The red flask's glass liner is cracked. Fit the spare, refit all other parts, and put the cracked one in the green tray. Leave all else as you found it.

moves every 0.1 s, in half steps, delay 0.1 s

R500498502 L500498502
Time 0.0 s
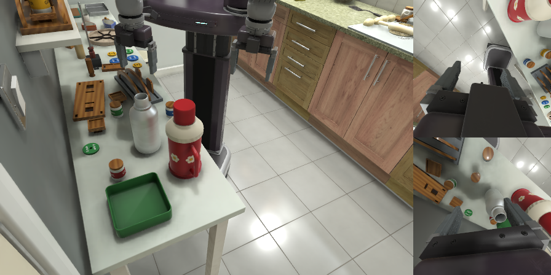C541 R456597439500600499594500467094e453485482 L541592425500600500406500533094e540476463

R500494504 L500492502
R500480504e500482500 L500478504e500482500
R500462504e500464500 L500462504e500464500
R500450502e500454500 L498452502e500456500
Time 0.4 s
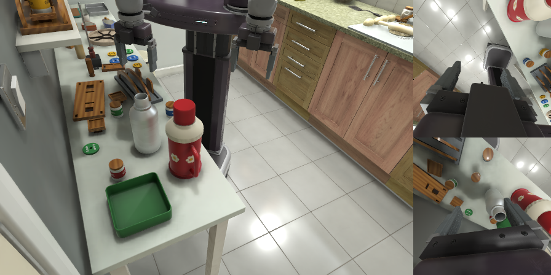C541 R456593439500600499594500467094e453481482 L542588425500600500406500533094e541472463

R498448502e500454502 L498448502e500454504
R498450502e500456502 L500450502e500454504
R500462502e500462498 L500462504e500460496
R500478502e501474492 L500478504e499472488
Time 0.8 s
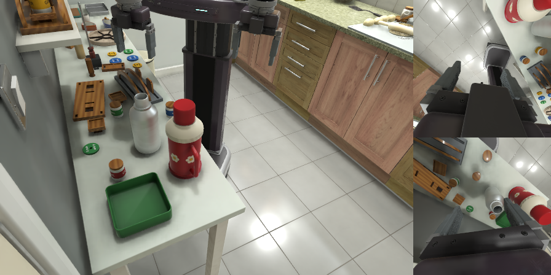C541 R456584439500600499594500467094e453474483 L542579425500600500406500533094e540464464

hold
hold
hold
hold
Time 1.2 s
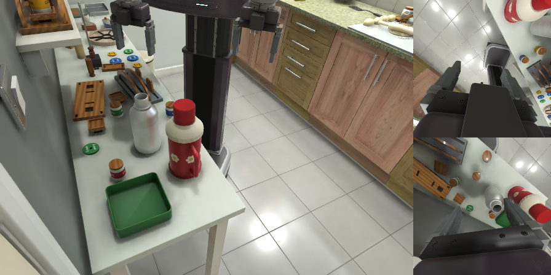C541 R456582438500600499594500467094e453470481 L542578425500600500406500533094e541461462

hold
B501502499
B503508495
B505516490
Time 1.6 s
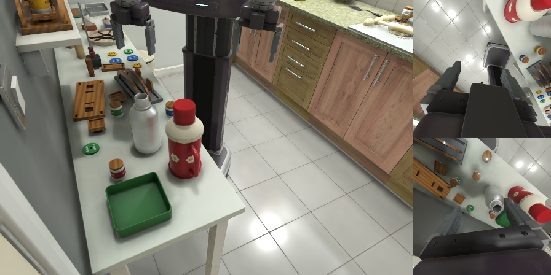C541 R456582439500600499594500466094e453470481 L541577425500600500406500533094e541461462

B508525485
B511533481
B514540476
B516546472
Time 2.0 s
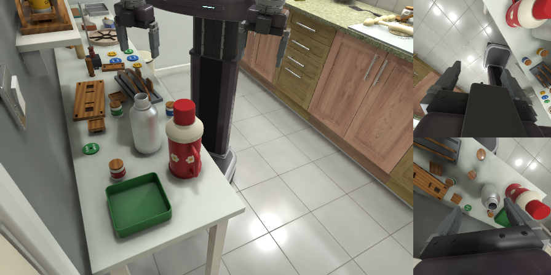C541 R461582433500600499592499462094e459470477 L546577416500600500407500538094e546461454

B518552469
B520557466
B522561464
B523564462
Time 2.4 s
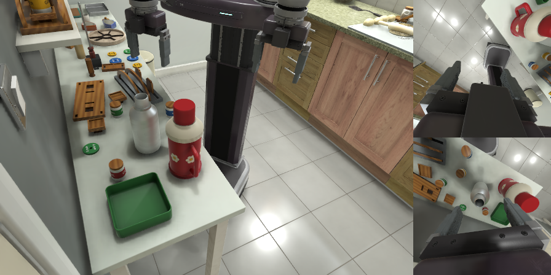C541 R470582422500600499588499453094e472470466 L553577396500600500412500547094e556461436

B524565460
B524567459
B524566460
B524565461
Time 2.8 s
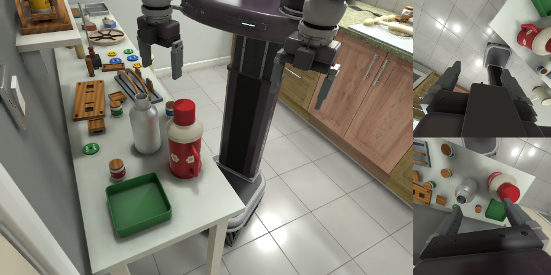C541 R480582406500600499582500443094e487470450 L560578371500600500418500557094e567461410

B523563462
B521561463
B520556466
B518552469
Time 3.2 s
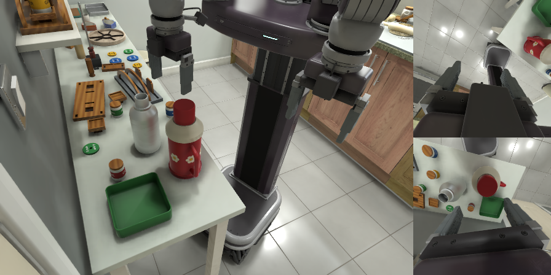C541 R488582390500600499575500434094e500470434 L563578346500600500425500566094e575461384

B516546473
B514539476
B511531481
B508524486
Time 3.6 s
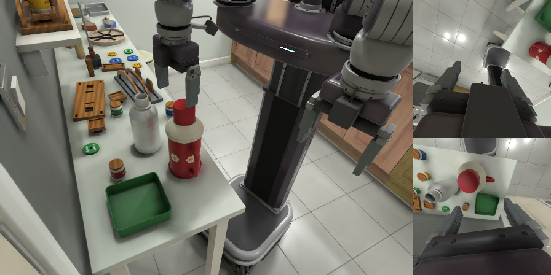C541 R492582378500600500569500428094e509470418 L563578328500600500431500572094e578461362

B505516491
L499496506 B502508495
hold
hold
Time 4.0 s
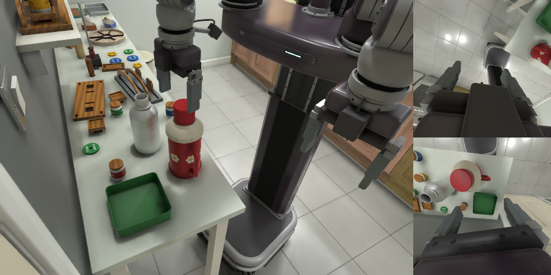C541 R493582376500600500568500427094e511470415 L563578324500600500432500573094e579461358

hold
hold
hold
hold
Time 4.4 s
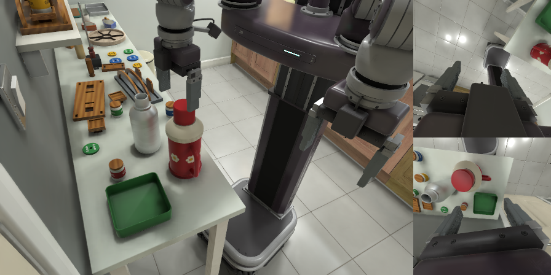C541 R493582376500600499568500427094e511470415 L563577325500600500432500573094e579461358

hold
hold
hold
R499500506500510500488 L491504509500506504460
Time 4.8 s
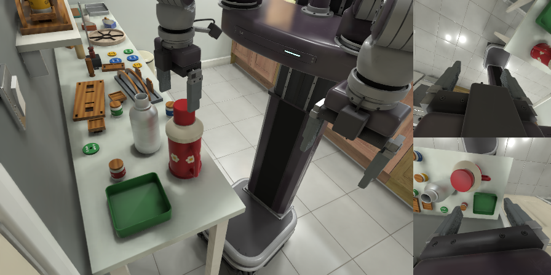C541 R493582376500600499568500427094e511470415 L563577324500600500432500573094e579461358

R501500508502520500500 L480510514501514508460
R501500510502528500500 L472516519503524510474
R501500510500534500500 L463518524502530514500
R501500512498538500500 L457522527502532516500
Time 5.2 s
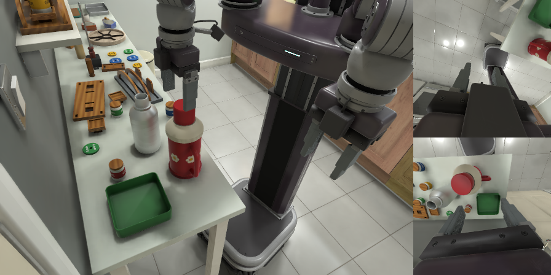C541 R493583377500600500552500415082e511470415 L557581328493600502445494583050e577463357

R503500512500540500500 L457524529504532519500
R502502514500540500500 L454526531504532519500
R502504516500538500500 L452526533504532519500
R502502516500538500500 L452528533504532517500
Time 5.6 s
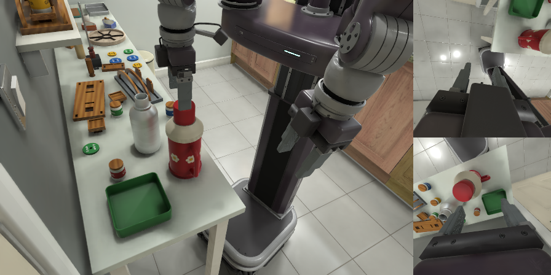C541 R494583380500600500525500403082e511470416 L547587334482598508467486593050e573468355

R502502518500538500500 L450528533502532516500
R502504520500536500500 L454526531502532518500
R502506520500536502500 L463522528504532519500
R504504521500538502500 L465520526504534519500
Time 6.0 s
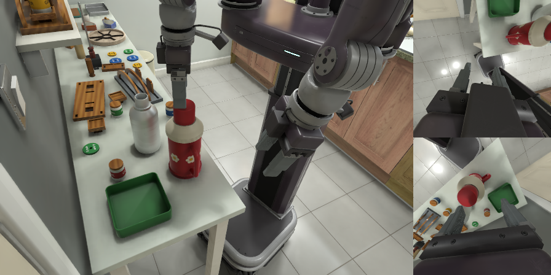C541 R494584383500600500501500400082e510469417 L538593340474595515489482598050e570473354

R506506523500538500500 L465520526504534519500
R504506523500538500500 L465522528504532519500
R502506522500538500500 L463524528504532519500
R502506522500538500500 L459528530504532519500
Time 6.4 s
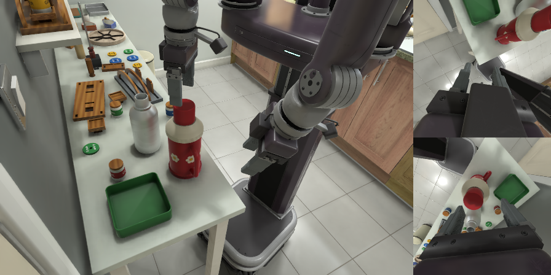C541 R494586387500600500472500404082e510469419 L531598345467591525515479597050e567481353

R502508520500538500500 L458528532504532519500
R502508518500538500500 L460528532502532516500
R504508519500538500500 L460528532502532516500
R504508517500536500500 L461528530504532519500
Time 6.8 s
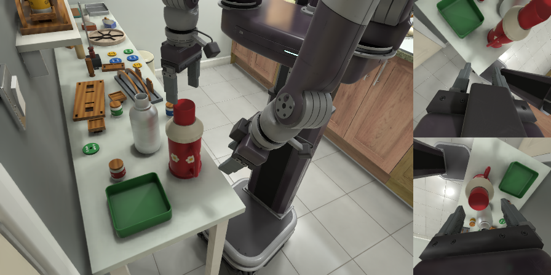C541 R494588391500600500446500416082e510469419 L522604351464586536541480589050e562490351

R502508514500536500500 L461528530504532519500
R503508512500538500500 L464528530504532519500
R501506510500538502500 L467526529504532517500
R501506506500538502500 L473522525504532517500
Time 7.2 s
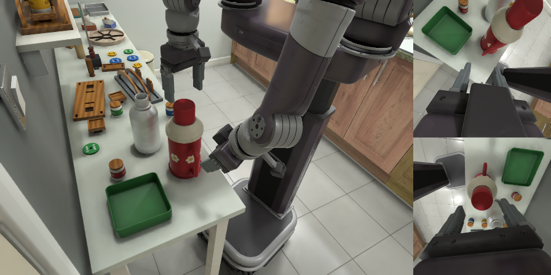C541 R495590394500600500424500435082e509470420 L513611357464580547563484576050e555500350

R502508504500538500500 L477520524504532519500
R502508502500538500500 L481526526502532518500
R502506502500538500500 L483530528502532516500
R502506502500538500500 L487528529504530517500
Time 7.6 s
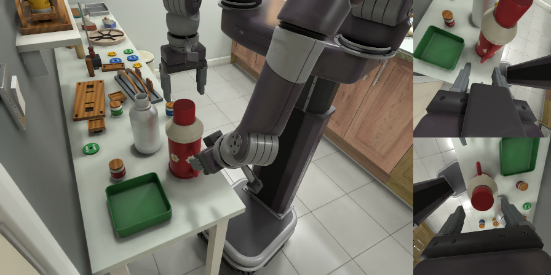C541 R495592394500600500409500459082e508471419 L508617362467575558581491558050e551510349

R502504504500536500500 L491524523504528517500
R502502502500530500500 L496518516503522512500
R502498502500524500500 L499510510501516508500
R502500502500514500500 L499504506500508504500
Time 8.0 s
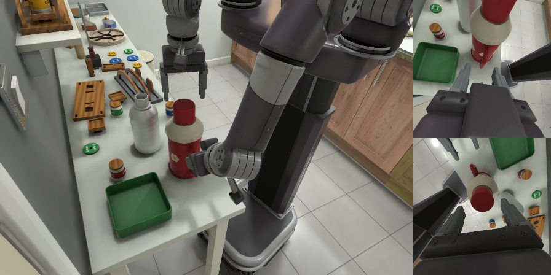C541 R495593394500600500401500485082e508472418 L506622367472570566592499539050e547520349

hold
R502502502 L500500502
hold
hold
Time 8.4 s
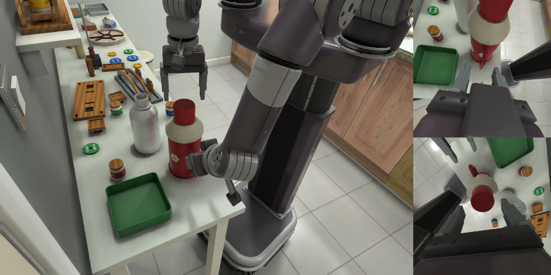C541 R495593394500600500401500487082e508472418 L506622367473570566592500539050e547521349

L502498502
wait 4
R502498502 L502498502
L502496502
R502498504
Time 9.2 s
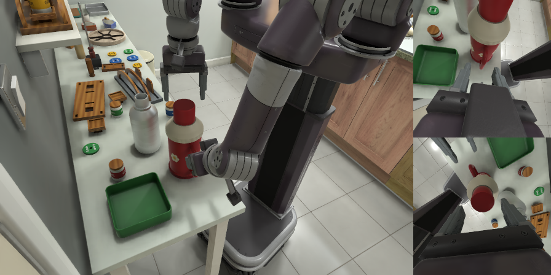C541 R495593394500600500401500487082e508472418 L506622367472570566592500539050e547521349

hold
R502498502
hold
R502508500 L501506512500498500500
R500526502 L497518530500494502500
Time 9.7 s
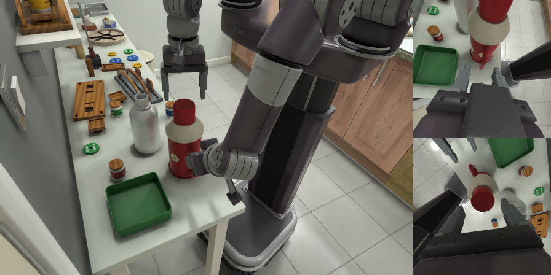C541 R495593394500600500401500487082e508472418 L506622367472570566592500539050e547520349

R500544502500500500490 L493528542500492502482
R500554502 L489532545500492500500
R500552502500500500491 L487532541
R500544500 L488530533
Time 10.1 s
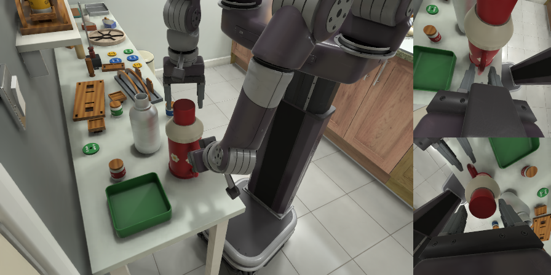C541 R495602394500600500401501487072e505479413 L505627374469569565590500543032e545524353

R502534502 L492520521
R504526502 L497508512
R502520502 Le492500497
R502516502
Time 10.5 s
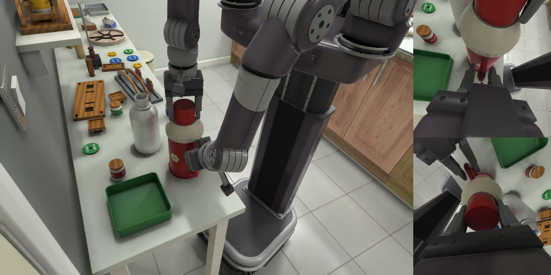C541 R495611394500600500401500487063e503486409 L502632379469569565590500544032e542528356

R502516502
R502516502500500500500
hold
hold
